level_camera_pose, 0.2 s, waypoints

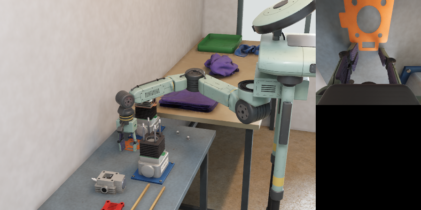R -168 974 1726, 1 100 -1, 94 -1 -34, 51. Base. Camera 992, -1 40 92, 100 3 0
R458743682501600499594499466051 B500500500

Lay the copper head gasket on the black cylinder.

R459744683501600499594499465051
